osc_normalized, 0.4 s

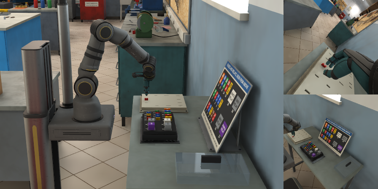R 342 258 52, -1 1 -100, 2 100 1, 16, tips 13 25 104, 20 53 106, 5 53 105. Base. Camera 314 -1685 681, 0 95 -31, 100 0 1

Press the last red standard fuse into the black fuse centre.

[0.004, 0.086, -0.168, -0.024, -0.001, 0.014, 0.61, 0.000, 0.000, 0.000, 0.000, 0.000, 0.000, 0.000, 0.000, 0.000, 0.000, 0.000, 0.000]
